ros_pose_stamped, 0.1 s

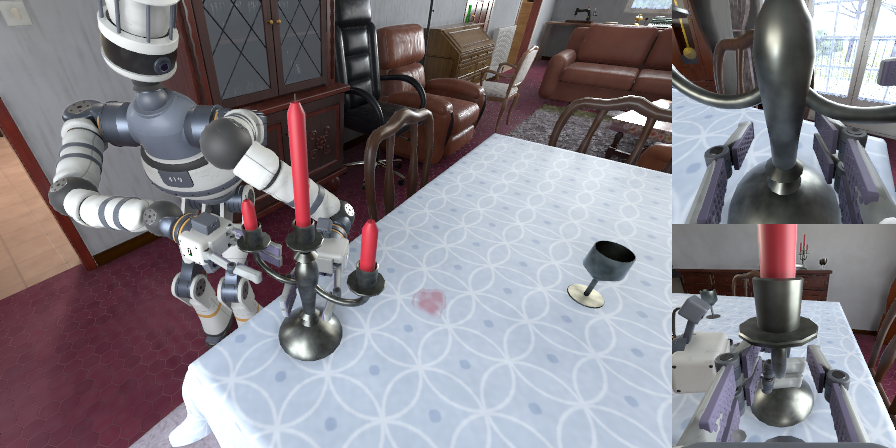R 462 377 901, 34 94 -9, 94 -34 0, 46. L 495 459 844, 98 -12 -14, -12 -99 0, 60. Camera 854 547 1278, -81 -9 -58, -11 99 0
right_pose: {position: {x: 0.4616, y: 0.3771, z: 0.9009}, orientation: {x: -0.604, y: -0.422, z: -0.554, w: 0.387}}
right_gripper: {position: 0.0460}
left_pose: {position: {x: 0.4955, y: 0.4586, z: 0.8440}, orientation: {x: 0.755, y: -0.046, z: 0.653, w: 0.042}}
left_gripper: {position: 0.0597}

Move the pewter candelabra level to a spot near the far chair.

right_pose: {position: {x: 0.4624, y: 0.3789, z: 0.8999}, orientation: {x: -0.604, y: -0.422, z: -0.554, w: 0.387}}
left_pose: {position: {x: 0.4956, y: 0.4590, z: 0.8457}, orientation: {x: 0.754, y: -0.056, z: 0.652, w: 0.051}}
